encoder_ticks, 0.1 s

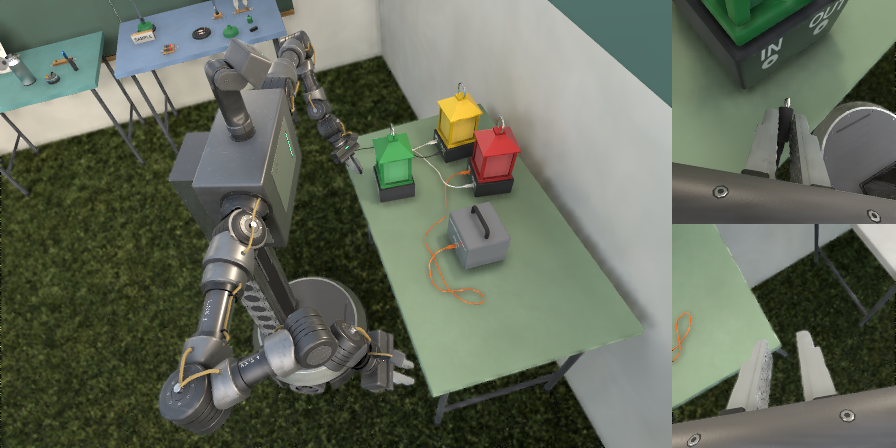R joints 43 95 -28 126 -68 -8 -57, 455 -522 407, 62 2 -79, 0 -100 -2, 23. L joints -5 82 -68 119 13 -13 -133, 278 397 64, 49 -37 -79, -61 -79 0, 12. Torso joints 870. Base. Camera 448 -825 1374, -15 58 -80, 99 8 -13
2538,3123,1734,3477,1274,1954,1402,23,1993,2984,1272,3404,2198,1903,539,12,870,0,0,2048

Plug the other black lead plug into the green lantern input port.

2538,3124,1734,3478,1274,1954,1402,23,1964,2954,1267,3448,2285,1791,564,0,870,0,0,2048
